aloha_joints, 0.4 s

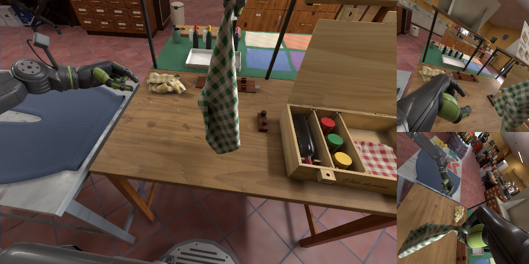R joints 120 19 -77 74 107 -81 -8, 494 2 428, 15 -7 -99, 39 92 -1, 0, tips 14 40 124, 17 51 125, 7 45 63, -10 43 56, -22 42 51. L joints 74 78 -76 97 144 -37 10, 510 273 224, -1 -91 -42, -100 1 1, 13, tips 15 -27 124, 15 -66 125, 6 -43 75, -10 -40 66, -22 -39 60. Torso joints 365. Base. Head 8 50. Camera 99 13 529, 63 9 -77, 14 -99 0
[1.290, 1.369, -1.327, 1.687, 2.519, -0.649, 0.180, 0.13, 0.015, -0.027, 0.124, 0.015, -0.066, 0.125, 0.006, -0.043, 0.075, -0.010, -0.040, 0.066, -0.022, -0.039, 0.060, 2.087, 0.340, -1.338, 1.284, 1.872, -1.414, -0.139, 0.00, 0.014, 0.040, 0.124, 0.017, 0.051, 0.125, 0.007, 0.045, 0.063, -0.010, 0.043, 0.056, -0.022, 0.042, 0.051, 0.365, 0.000, 0.000, 0.000, 0.141, 0.873]

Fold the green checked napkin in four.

[1.290, 1.369, -1.327, 1.687, 2.519, -0.649, 0.180, 0.14, 0.016, -0.028, 0.124, 0.015, -0.066, 0.125, 0.006, -0.043, 0.075, -0.010, -0.040, 0.066, -0.021, -0.039, 0.059, 2.087, 0.340, -1.338, 1.283, 1.873, -1.414, -0.138, 0.00, 0.018, 0.060, 0.116, 0.021, 0.032, 0.117, 0.007, 0.045, 0.063, -0.010, 0.044, 0.056, -0.021, 0.042, 0.051, 0.365, 0.000, 0.000, 0.000, 0.142, 0.873]
